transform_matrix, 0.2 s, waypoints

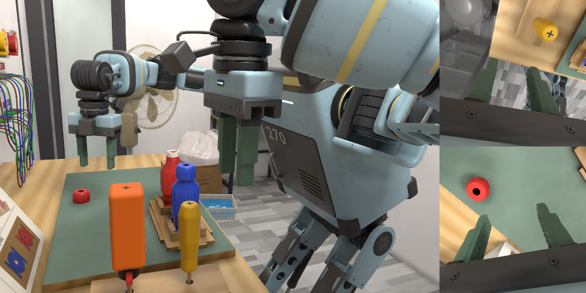R 590 -87 135, 0 0 -100, -86 51 0, 60. L 431 365 256, -1 1 -100, 5 -100 -1, 39. Base. Camera 593 705 383, -37 -90 -25, -93 37 5
right matrix: -0.507 -0.862 -0.001 0.590 -0.862 0.507 0.000 -0.087 0.001 0.001 -1.000 0.135; gripper: 0.060
left matrix: 0.999 0.048 -0.012 0.431 0.048 -0.999 0.009 0.365 -0.012 -0.010 -1.000 0.256; gripper: 0.039
base: 0.000 0.000 0.000

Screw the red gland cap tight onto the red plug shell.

right matrix: -0.154 -0.988 -0.001 0.615 -0.988 0.154 0.000 -0.115 0.001 0.001 -1.000 0.110; gripper: 0.061
